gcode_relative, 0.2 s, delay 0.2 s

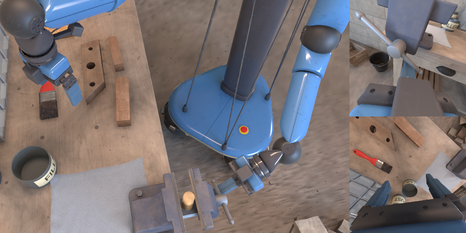R 682 -215 233, 0 1 -100, 2 100 1, 94. L 624 208 -1, 81 -47 -35, -50 -87 0, 0. Camera 902 241 880, -41 -25 -87, -55 84 2

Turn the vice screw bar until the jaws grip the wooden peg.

T1 G91 G1 X-9.2 Y-12.0 Z-11.5 A2.2 B0.1 C-7.6 S94.0
T2 G91 G1 X9.5 Y8.3 Z36.0
